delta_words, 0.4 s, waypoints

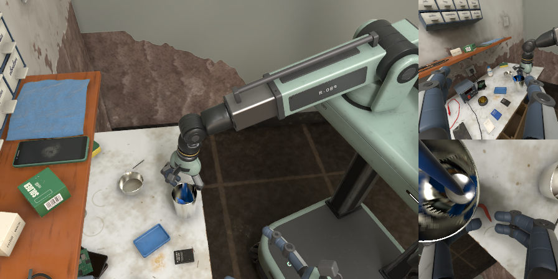R -72 872 568, -16 99 -5, -88 -12 46, 20, tips 0 -19 130, 12 17 131, -12 18 130. L 84 589 235, -83 9 55, 55 30 78, 126, tips 0 75 145, 12 -74 147, -12 -74 147. Camera 902, 1 76 65, 100 -1 0

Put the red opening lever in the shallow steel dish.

R left 5 down 33 near 1 tipnear 1 ccw 1 tipright 8 close 1t500500500i500500500m500501501 L right 0
